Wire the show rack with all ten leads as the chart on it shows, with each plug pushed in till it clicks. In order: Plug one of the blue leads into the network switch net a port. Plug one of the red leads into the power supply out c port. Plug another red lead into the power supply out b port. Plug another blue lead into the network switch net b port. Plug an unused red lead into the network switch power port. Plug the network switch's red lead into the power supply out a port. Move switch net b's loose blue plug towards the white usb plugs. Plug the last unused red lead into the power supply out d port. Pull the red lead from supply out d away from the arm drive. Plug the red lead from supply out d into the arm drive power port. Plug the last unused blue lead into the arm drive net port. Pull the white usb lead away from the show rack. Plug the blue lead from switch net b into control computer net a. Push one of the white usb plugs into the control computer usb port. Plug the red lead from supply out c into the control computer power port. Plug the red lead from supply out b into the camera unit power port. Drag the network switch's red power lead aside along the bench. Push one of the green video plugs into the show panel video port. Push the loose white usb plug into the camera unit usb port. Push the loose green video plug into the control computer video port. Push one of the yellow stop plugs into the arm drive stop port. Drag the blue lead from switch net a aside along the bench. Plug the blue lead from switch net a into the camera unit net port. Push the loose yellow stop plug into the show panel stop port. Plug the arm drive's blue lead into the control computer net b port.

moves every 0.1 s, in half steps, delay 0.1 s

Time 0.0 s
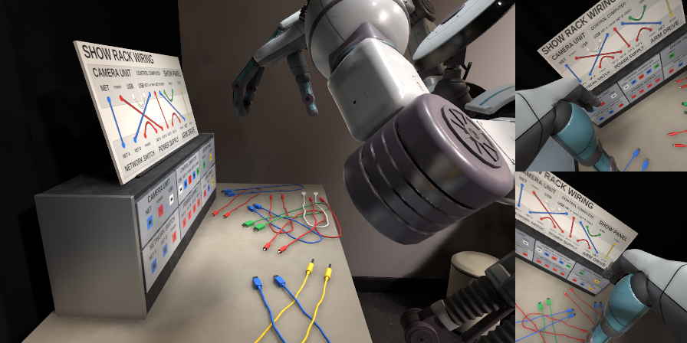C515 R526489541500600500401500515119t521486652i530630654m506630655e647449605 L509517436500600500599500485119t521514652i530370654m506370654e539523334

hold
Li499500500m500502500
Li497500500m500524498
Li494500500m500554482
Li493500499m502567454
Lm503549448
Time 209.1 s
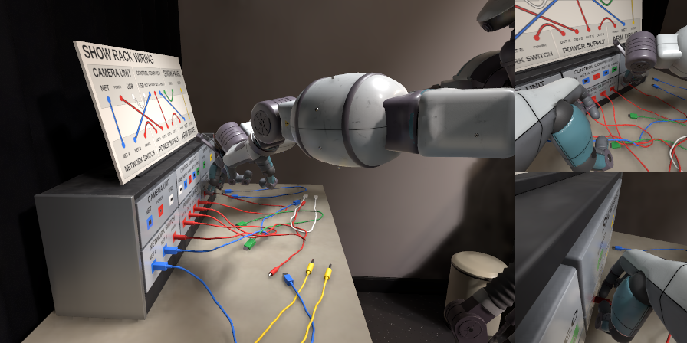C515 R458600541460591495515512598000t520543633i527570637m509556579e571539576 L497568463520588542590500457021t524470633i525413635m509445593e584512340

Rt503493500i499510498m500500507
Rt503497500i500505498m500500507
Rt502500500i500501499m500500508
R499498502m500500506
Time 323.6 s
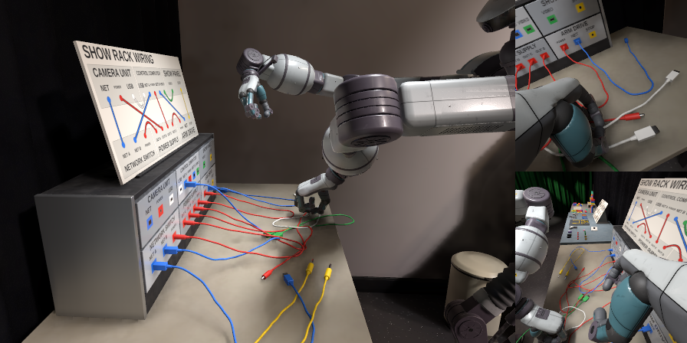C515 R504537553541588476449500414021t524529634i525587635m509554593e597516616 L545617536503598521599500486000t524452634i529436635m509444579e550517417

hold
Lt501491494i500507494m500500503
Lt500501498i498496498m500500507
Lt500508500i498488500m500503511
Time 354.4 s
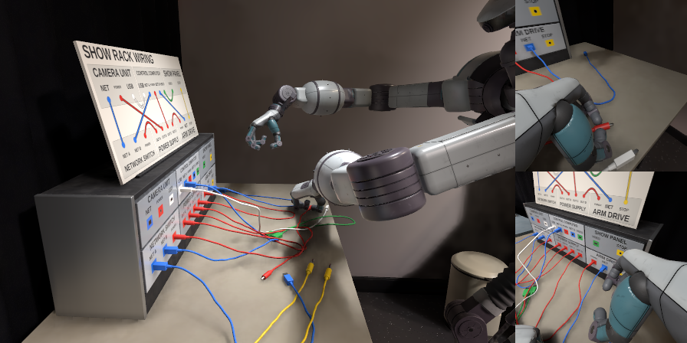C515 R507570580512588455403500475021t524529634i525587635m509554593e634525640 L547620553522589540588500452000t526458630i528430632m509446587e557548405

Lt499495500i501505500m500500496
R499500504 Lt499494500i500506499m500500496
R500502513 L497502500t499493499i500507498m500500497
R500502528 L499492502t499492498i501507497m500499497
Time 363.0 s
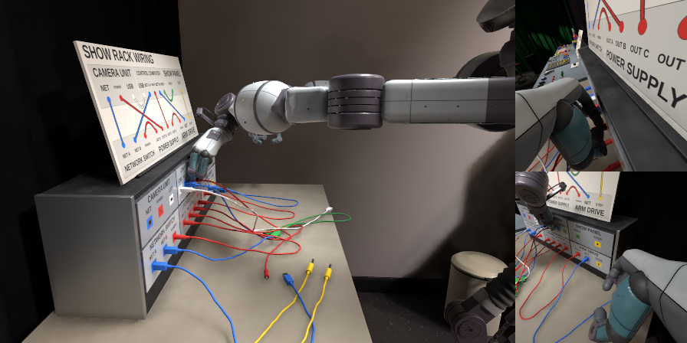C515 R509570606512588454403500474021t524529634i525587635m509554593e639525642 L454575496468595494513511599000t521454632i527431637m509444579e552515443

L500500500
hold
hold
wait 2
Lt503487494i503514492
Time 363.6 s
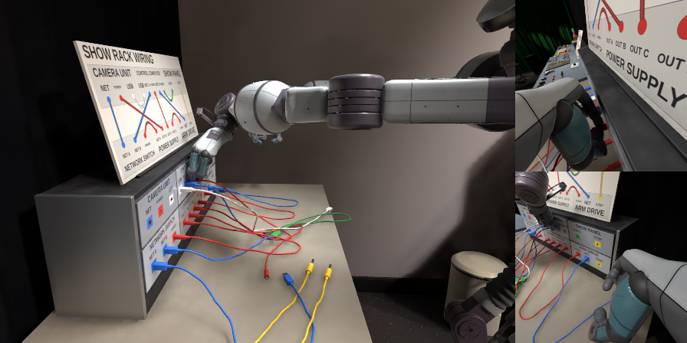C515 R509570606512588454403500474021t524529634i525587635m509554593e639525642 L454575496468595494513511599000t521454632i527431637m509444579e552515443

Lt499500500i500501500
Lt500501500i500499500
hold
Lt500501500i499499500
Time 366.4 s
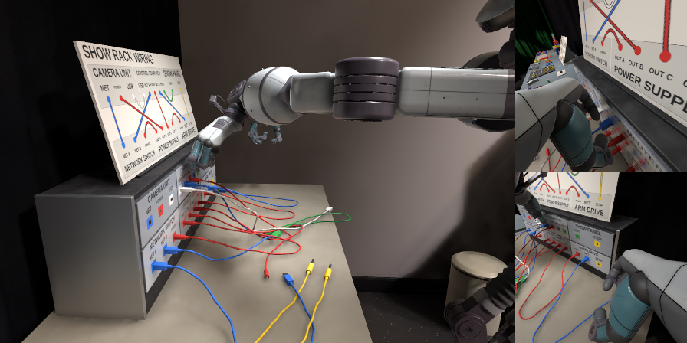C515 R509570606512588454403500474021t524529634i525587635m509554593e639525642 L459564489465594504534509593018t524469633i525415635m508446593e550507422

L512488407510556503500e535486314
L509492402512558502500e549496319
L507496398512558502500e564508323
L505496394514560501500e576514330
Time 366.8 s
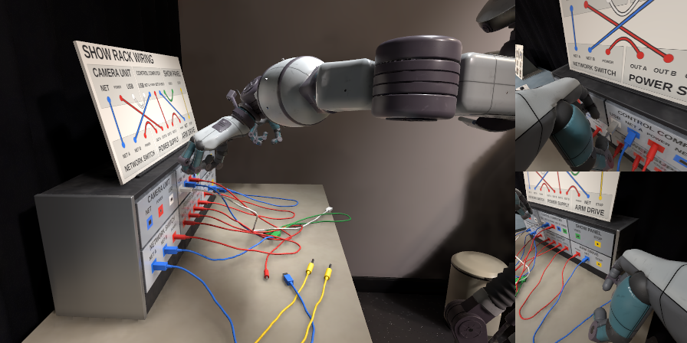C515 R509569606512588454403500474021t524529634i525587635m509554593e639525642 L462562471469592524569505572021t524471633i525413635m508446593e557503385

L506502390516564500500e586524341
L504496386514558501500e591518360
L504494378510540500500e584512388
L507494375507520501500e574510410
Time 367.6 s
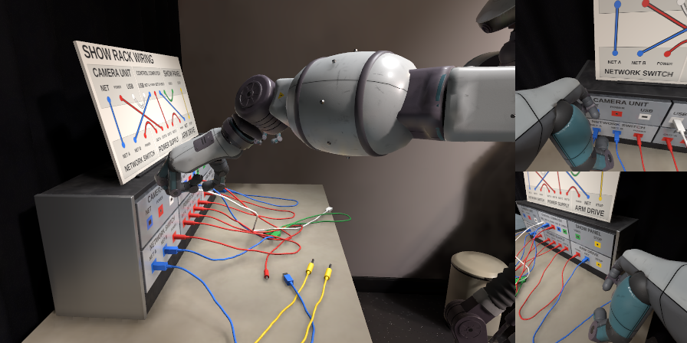C515 R509569605512588454403500474021t524529634i525587635m509554593e639525642 L466560424485588544594500533021t524471633i525413635m508446593e588507336

L503498454
L501502473
hold
hold
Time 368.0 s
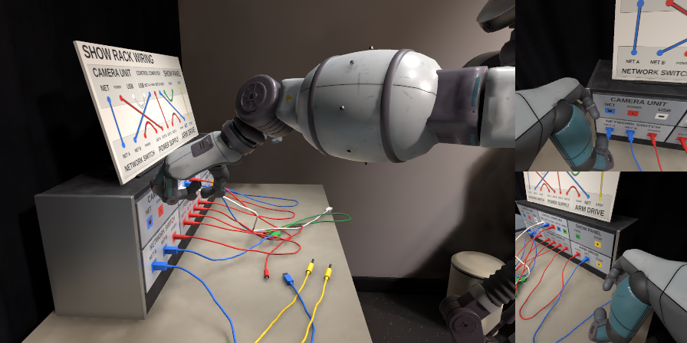C515 R509570605512588454403500474021t524529634i525587635m509554593e639525642 L466560415485588545594499533021t524471633i525413635m508446593e594508331

hold
hold
B500501500
B500504500
B500509500
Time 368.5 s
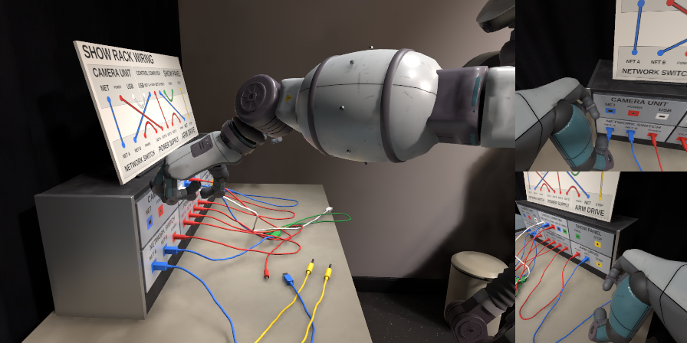C515 R509570605512588454403500474021t524529634i525587635m509554593e639525642 L466560415485588544594499533021t524471633i525413635m508446593e594508331

B500515500
B501521500
B501525500
B501529500
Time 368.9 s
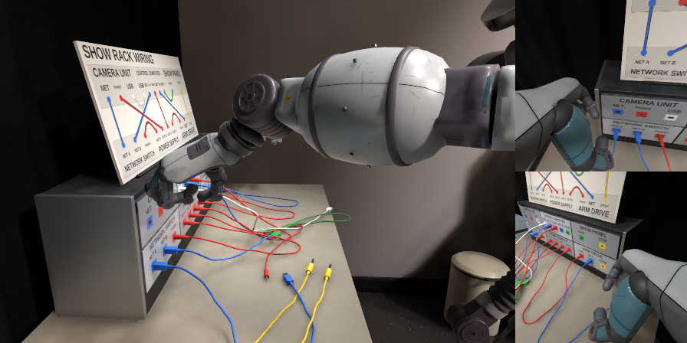C515 R508570598512588454403500474021t524529634i525587635m509554593e638525636 L466560408485588544594500534021t524471633i525413635m508446593e593508325

B500532500
B500534500
L501500498 B501535500
B501536500
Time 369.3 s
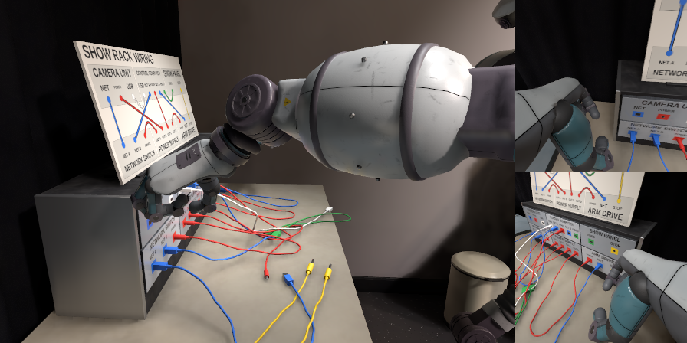C515 R507570584512588454403500474021t524529634i525587635m509554593e637525622 L464560394485588544594499534021t524471633i525413635m508446593e592508312

B501536500
B500535500
B500533500
B500531500
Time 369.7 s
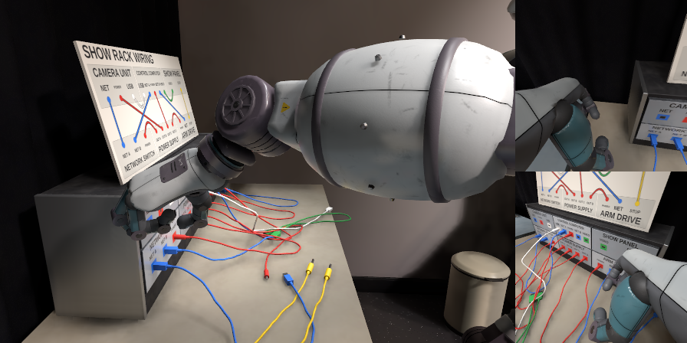C515 R505570567512588455403500474021t524529634i525587635m509554593e635525603 L462560376485588545594499533021t524471633i525413635m508446593e590508293

B501527500
B501522500
B501517500
B500512500
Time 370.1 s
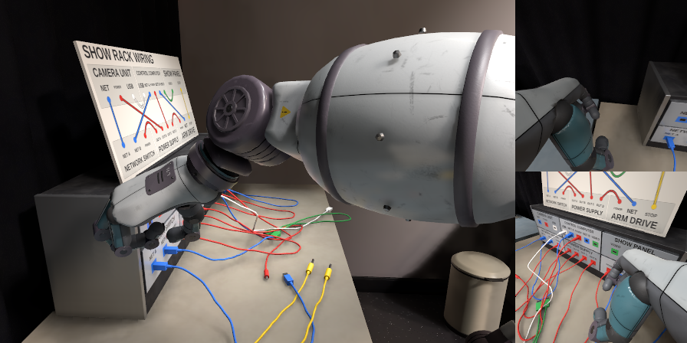C515 R504569557512588455403500474021t524529634i525587635m509554593e634525595 L461560367485588545594499533021t524471633i525413635m508446593e589508284

B500507500
hold
hold
hold
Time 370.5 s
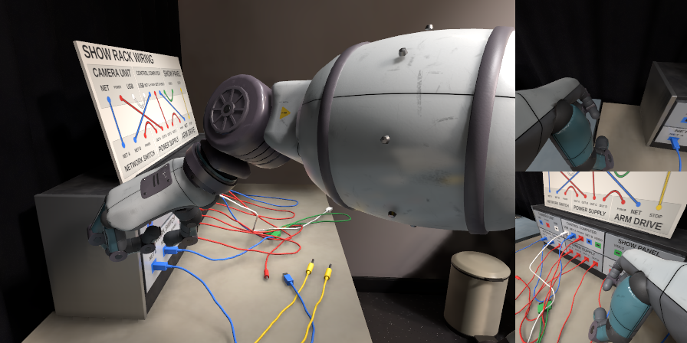C515 R504569555512588455403500474021t524529634i525587635m509554593e634525591 L461560364485588545594499533021t524471633i525413635m508446593e589508281

hold
hold
hold
R503500490
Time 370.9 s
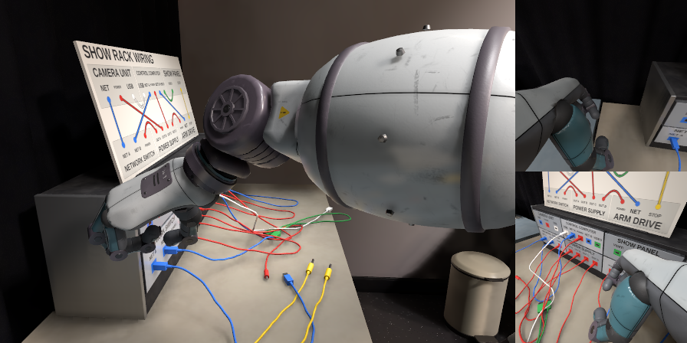C515 R504570555512588454403500474021t524529634i525587635m509554593e634525592 L461560365485588545594499533021t524471633i525413635m508446593e589508281

R506500474
R510500452
R516500428
R522498405
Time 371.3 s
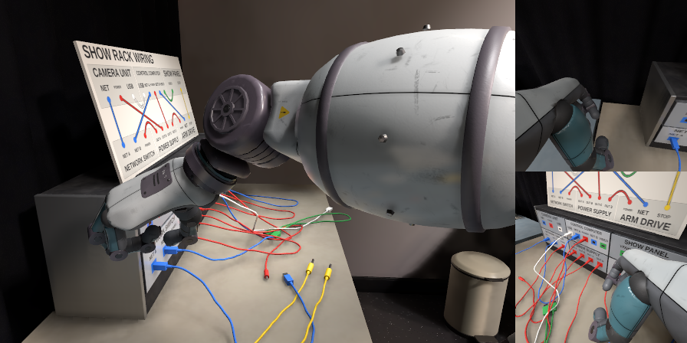C515 R505570548512588455403500475021t524529634i525587635m509554593e635525592 L461560365485588545594499533021t524471633i525413635m508446593e589508281

R524498389e506496502
R525498382e502492501
R526500380e496496499
R526502380e484500495
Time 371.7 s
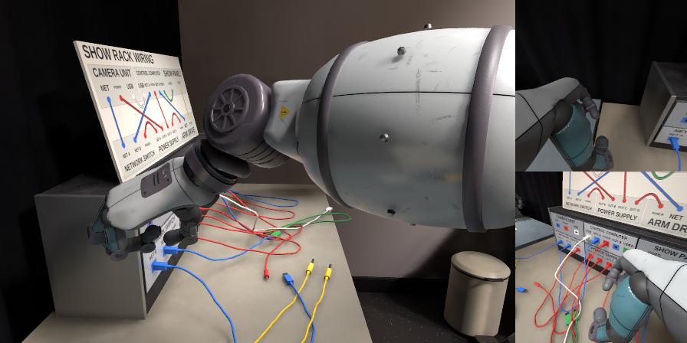C515 R511570521512588455403501475021t524529634i525587635m509554593e635524592 L461560365485588545594499533021t524471633i525413635m508446593e589508281

R525498382e478498493
R526498383
R526498383
R526500383
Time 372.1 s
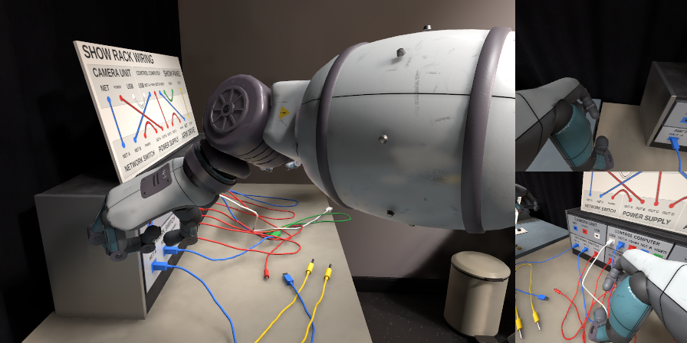C515 R516569499512589455403500475021t524529634i525587635m509554593e632524591 L461560365485588545594499533021t524471633i525413635m508446593e589508281

R524500389
R522500405e461502482
R517500424e467500484
R513498449e476500489
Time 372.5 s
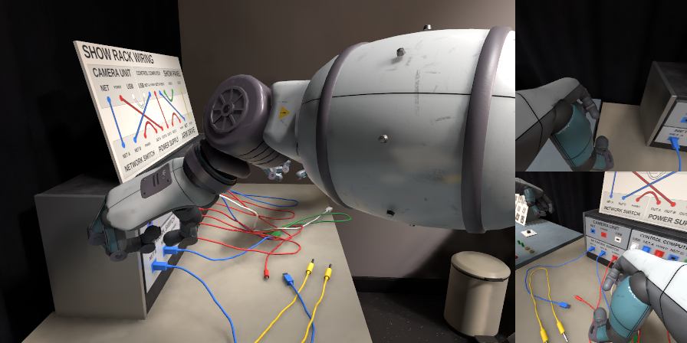C515 R520569476512589455403500475021t524529634i525587635m509554593e623525587 L461560365485588545594499533021t524471633i525413635m508446593e589508281

R508502471
R503500487
hold
hold
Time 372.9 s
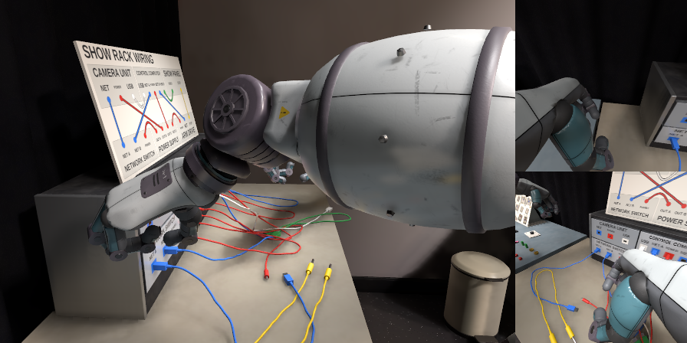C515 R522569470512588455403500475021t524529634i525587635m509554593e619526585 L461560365485588545594499533021t524471633i525413635m508446593e589508281

hold
B504499500
B517499499
B533499498
B544499497
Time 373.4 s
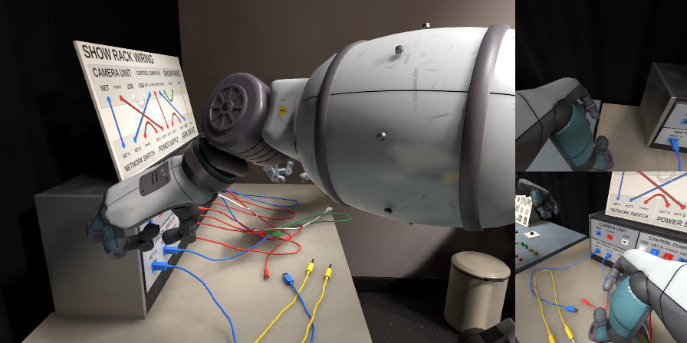C515 R520568471511589455403500475021t524529634i525587635m509554593e617526586 L460559365484588545594500533021t524471633i525413635m508446593e586508281

B548498497
B542498498
B529499499
hold
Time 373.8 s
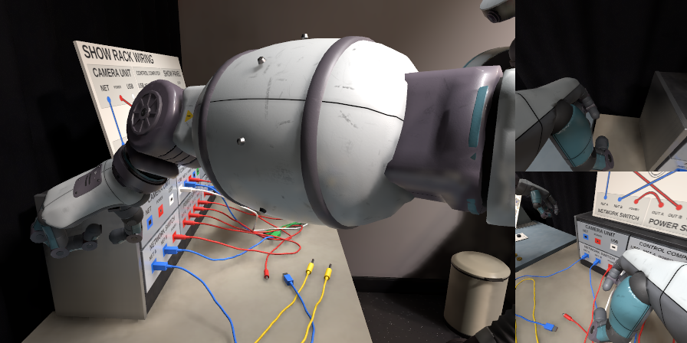C515 R497571475512588455403501476021t524529634i525587635m509554593e596526589 L436562370486588545595499533021t524471633i525413635m508446593e563508285

hold
hold
hold
hold
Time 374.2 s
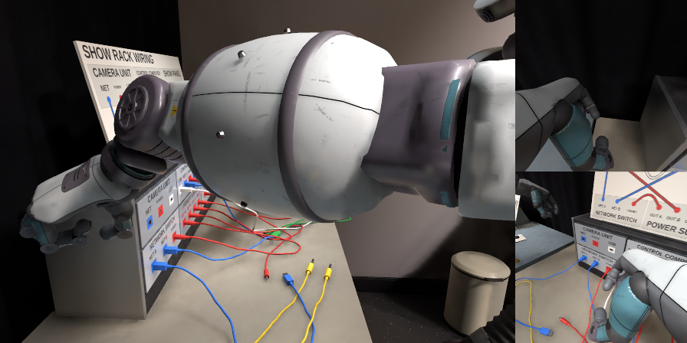C515 R499569475511588455403500476021t524529634i525587635m509554593e596526589 L437559370485588545595500533021t524471633i525413635m508446593e563508285

hold
hold
hold
hold
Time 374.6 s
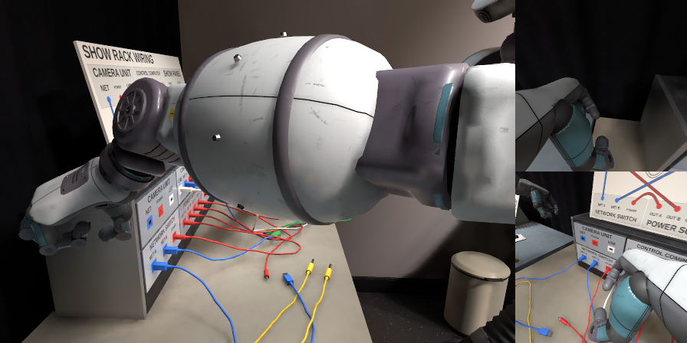C515 R497570475512588455403500476021t524529634i525587635m509554593e596526589 L436560370485588545595499533021t524471633i525413635m508446593e563508285

hold
R507506498500502500500t500498500i500502500
R518512494t500495500i499505500
R538520487500506500500t499492505i498508505
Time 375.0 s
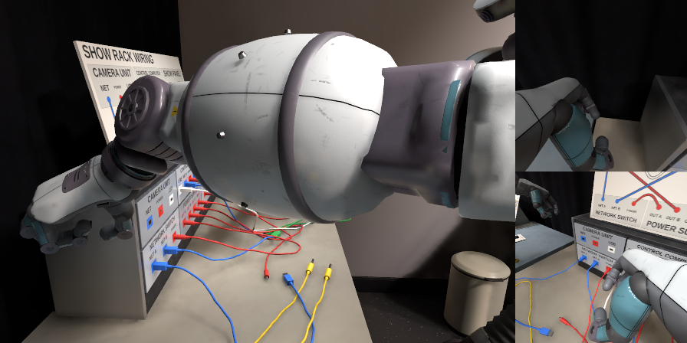C515 R498570475511588455403500476022t524529634i525587635m509554593e597526589 L436560370485588545595499533021t524471633i525413635m508446593e563508285

R556530478500512500500t497490511i497510511
R569546471500516500500t497490516i497511516
R573560463498518499500t498492514i498508514
R554574458498518499500t501496508e502536497
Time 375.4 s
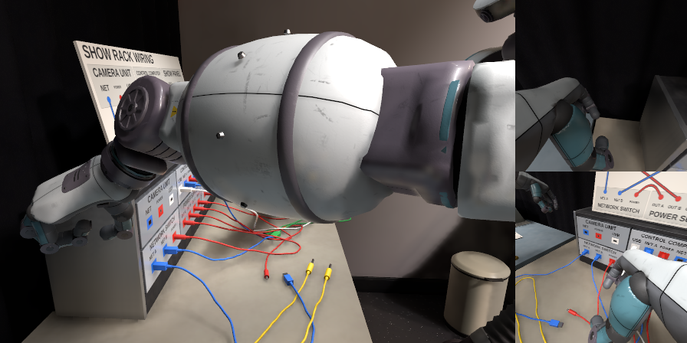C515 R509576470507589454401500484039t522517644i522600647m509554593e601529591 L436560370485588545595499533021t524471633i525413635m508446593e563508285

R526582454500514500500t500499503
R485582458500508500500t502500501
R453574463500504500500t502498501
R439556474t499498501
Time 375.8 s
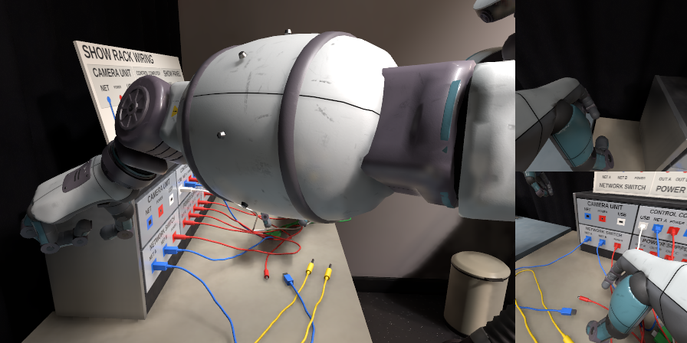C515 R515593461503588453400500495045t522514653i521604655m509554593e598539588 L436560370485588545595499533021t524471633i525413635m508446593e563508285

R444540484t498499500e461520472
R461524492e474508482
R478514495
R491506498
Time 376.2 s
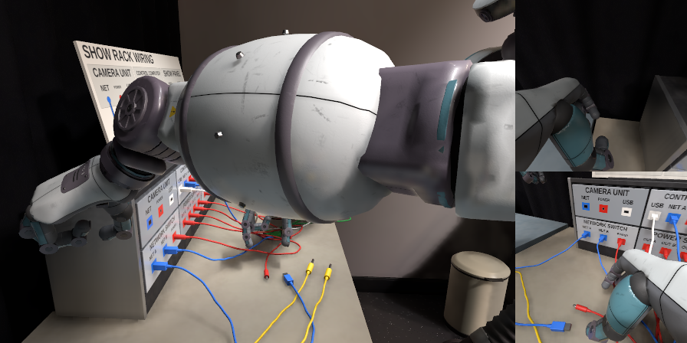C515 R504603457503588453400500495047t521512653i521604655m509554593e590544581 L436560370485588545595499533021t524471633i525413635m508446593e563508285

hold
hold
hold
R497504495
R493508489
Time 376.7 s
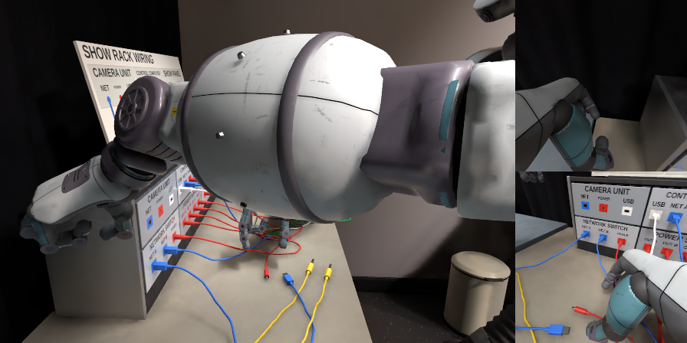C515 R502603457502588453400500495047t521512653i521604655m509554593e589545581 L436560370485588545595499533021t524471633i525413635m508446593e563508285

R492512481502504501500
R490516471503506500500
R489520466503504500500
R486522466
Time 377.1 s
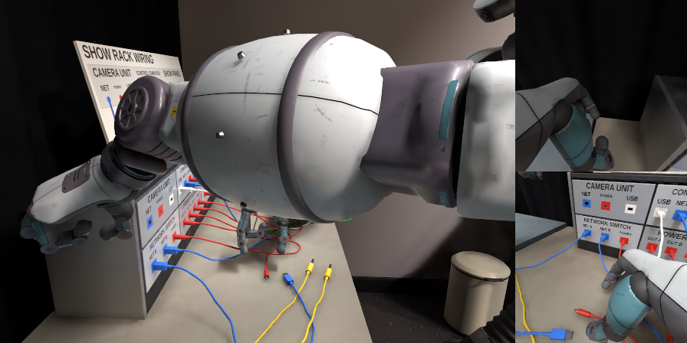C515 R500607452501589454400500498047t521512653i521604655m509554593e584549576 L436560370485588545595499533021t524471633i525413635m508446593e563508285

R486526469
R490528474500502500500e480518477
R500530484e492516488
R510530497e507516498
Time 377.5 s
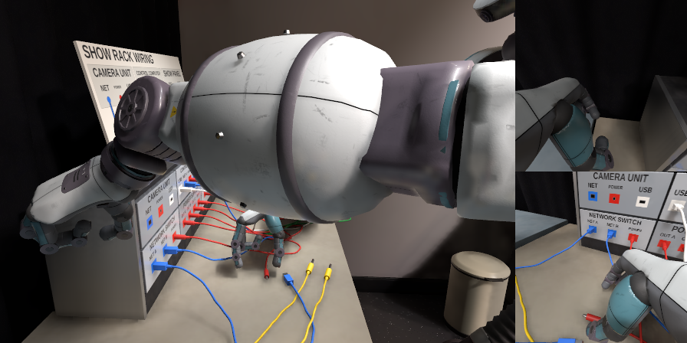C515 R498612446501589455400500498047t521512653i521604655m509554593e580553572 L436560370485588545595499533021t524471633i525413635m508446593e563508285

R523522506e517512508
R532506508
R532504508
R522504505t498498500
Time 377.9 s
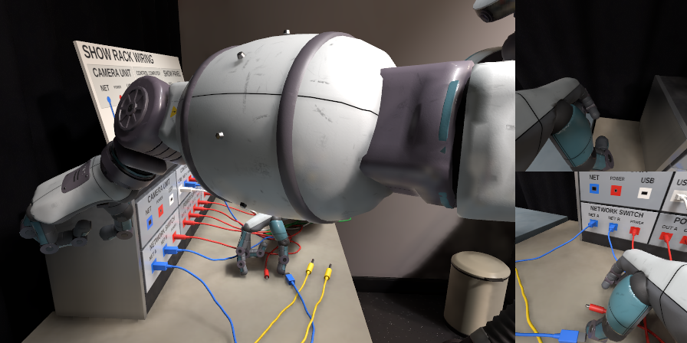C515 R502615447501589455400500499045t523514653i521604655m509554593e583555573 L436560370485588545595499533021t524471633i525413635m508446593e563508285

R512504502t498497500
hold
hold
hold
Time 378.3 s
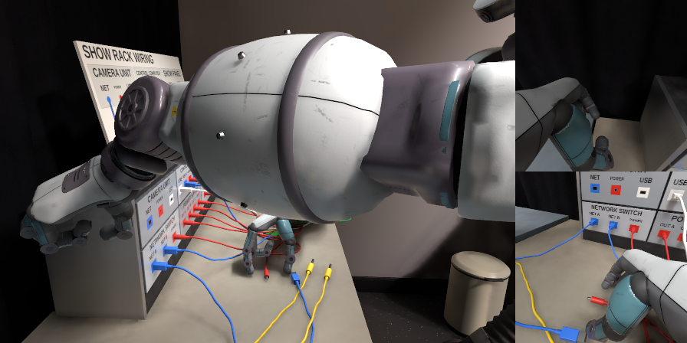C515 R505615447501589455400500499045t523513653i521604655m509554593e584555574 L436560370485588545595499533021t524471633i525413635m508446593e563508285

Rt497496500
Rt499500497i501498495
R498504499t500505490i501494489
R497504498t501510483i502492485
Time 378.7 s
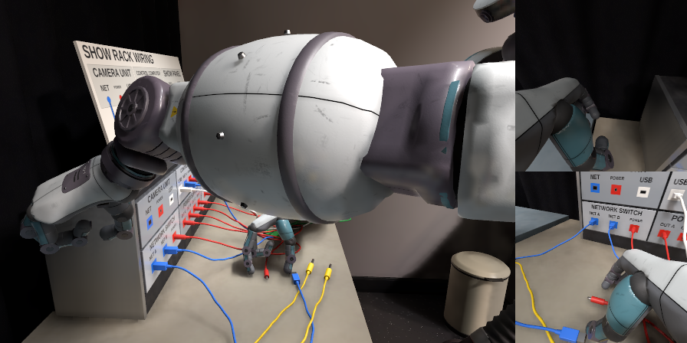C515 R505616447501589455400501499045t522513652i522601652m509554593e584555574 L436560370485588545595499533021t524471633i525413635m508446593e563508285

R495504496t502509483i503492485
R494506495t501508489i502491491
R494508495t501508496i502491496
R495510496t500508499i501490499
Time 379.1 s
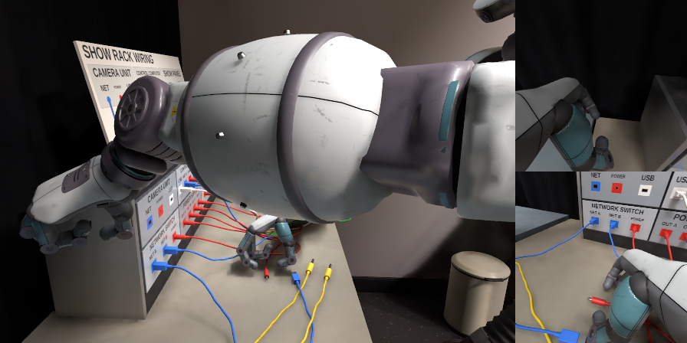C515 R504617446501589455400500499027t524525634i525590636m509554593e584556573 L436560370485588545595499533021t524471633i525413635m508446593e563508285

R497514498t500508500i501495500
R497516498i500496500
R498514499t500501500i500498500
R500512500t500500499
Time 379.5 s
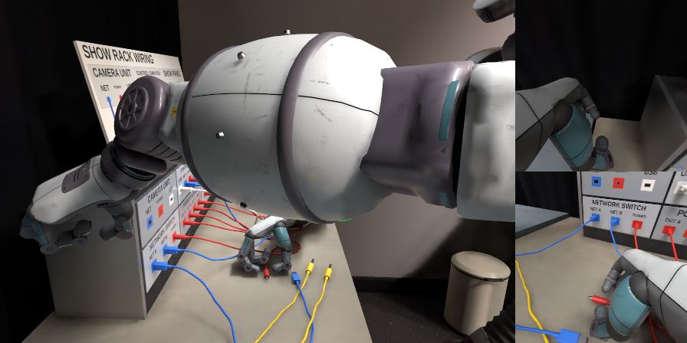C515 R503620446501589455400500499014t524534634i526582635m509554593e583558572 L436560370485588545595499533021t524471633i525413635m508446593e563508285

R500510500t500501500
R500510500t500500499i500497499m500500499
R500510500t500504499i501494498m500500497
Rt500507498i502490497m500499496
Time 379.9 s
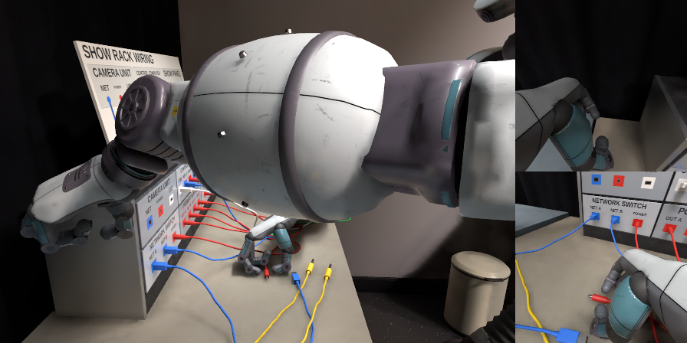C515 R503621446501589455400500499012t525534632i526580635m509554592e584558572 L437560370485588545595500533021t524471633i525413635m508446593e563508285

Rt500508498i502491497m500500496
Rt500507499i501493498m500500496
Rt499505500i500495499m500500496
Rt499504500m500500496
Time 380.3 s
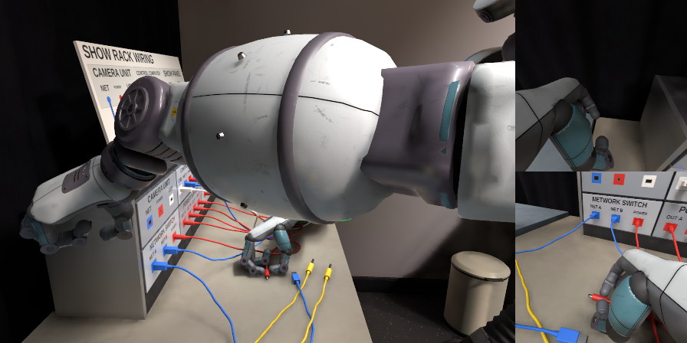C515 R503622446501589455400500499000t526542630i528570632m509554587e584559572 L436560370485588545595499533021t524471633i525413635m508446593e563508285

Rt499505500i501495499m500500496
Rt499506499i501494498m500500496
R500502500i501493498m500500496
R500502500t500507499
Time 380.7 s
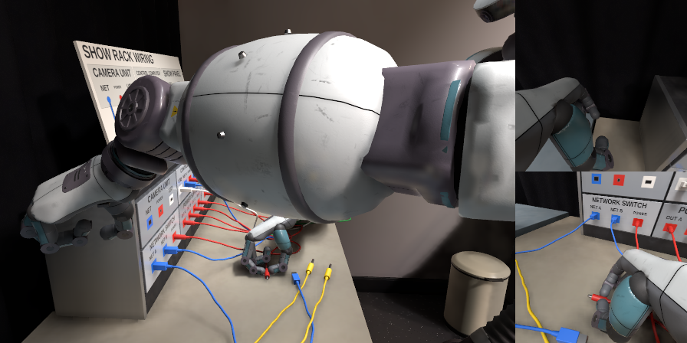C515 R503621446501589455400500499000t526543631i528569633m509554582e584559572 L436560370485588545595499533021t524471633i525413635m508446593e563508285

Rt500507498i501492497m500501498
Rt500508498m500502498
hold
hold
R500502500
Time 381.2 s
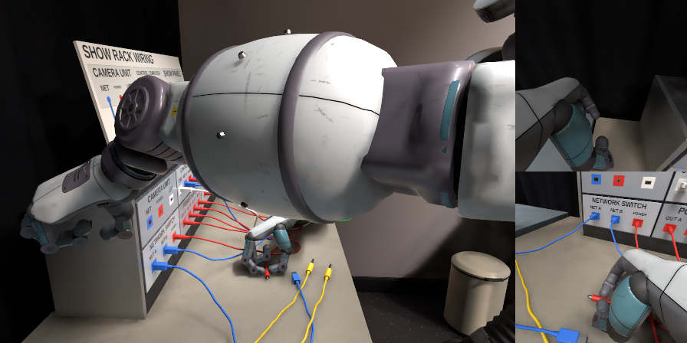C515 R503621446501589455400500499000t525544632i527569634m509556579e584559572 L436560370485588545595499533021t524471633i525413635m508446593e563508285

R500498500
R500488500
R500474500t500506498i501493497
R500452500t501503499i501496498
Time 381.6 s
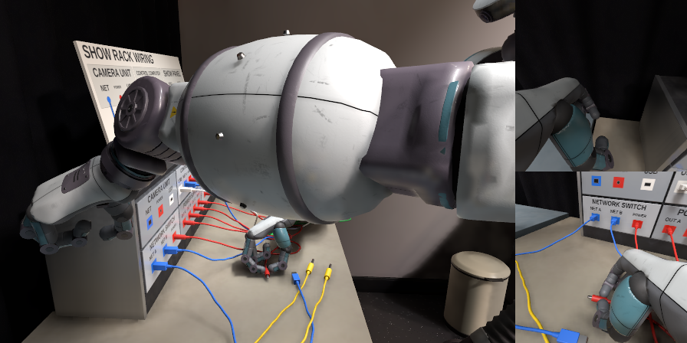C515 R503619446501589455400500499000t525544632i527569635m509556579e584558572 L436560370485588545595499533021t524471633i525413635m508446593e563508285

R501432496e488466506
R502412491e479456504
R501400486e476454501
R503396480e471454495
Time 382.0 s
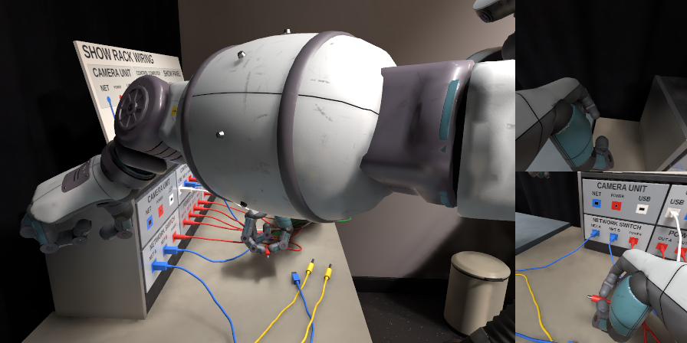C515 R503603445500589454400500499000t525544633i528569635m509556579e582552573 L436560370485588545595499533021t524471633i525413635m508446593e563508285

R504396475t500505498i500495497e467454490
R507402472i501494497e466456488
R504406472t500507497i501493496e464456484
R503420477
